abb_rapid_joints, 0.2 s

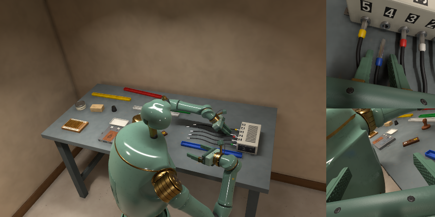R joints 49 21 -17 125 -91 104 -53, 341 -48 200, -50 85 -13, 85 46 -25, 110. L joints 90 49 -81 93 -115 48 -9, 680 180 22, 54 -48 -69, -66 -75 1, 27. Torso joints 184. Base. Camera -53 -958 1196, 21 79 -58, 94 -32 -10
T_ROB_R: MoveAbsJ [48.9,21.4,-17.4,125.4,-91.1,104.5,-53.5], vmax, fine, tool0;
T_ROB_R: g_MoveTo 110.0;
T_ROB_L: MoveAbsJ [90.0,48.8,-80.8,93.0,-115.3,47.6,-9.0], vmax, fine, tool0;
T_ROB_L: g_MoveTo 27.0;
Set_torso [184.2];
Set_base [0.0,0.0,0.0];

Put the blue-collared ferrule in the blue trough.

T_ROB_L: MoveAbsJ [89.3,48.6,-80.8,92.7,-115.6,46.8,-8.7], vmax, fine, tool0;
Set_base [0.1,0.0,0.0];
